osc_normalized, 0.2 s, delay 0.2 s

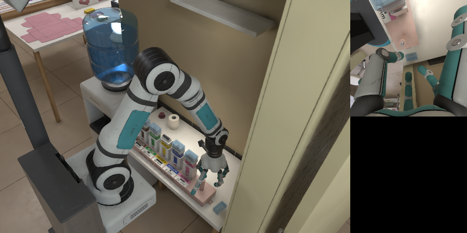R 443 -129 159, -1 -8 -100, 35 -94 7, 46, tips 0 -31 146, 112 -37 129, 18 26 147, -19 25 146, -111 -36 131. Base. Camera -191 -551 1185, 51 53 -68, 74 -68 3

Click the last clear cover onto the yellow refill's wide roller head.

[-0.008, -0.134, -0.196, 0.006, -0.017, -0.179, 0.42, 0.000, 0.000, 0.000, 0.000, 0.000, 0.000, 0.000, 0.000, 0.000, 0.000, 0.000, 0.000, 0.000, 0.000, 0.000, 0.000, 0.000, 0.000]
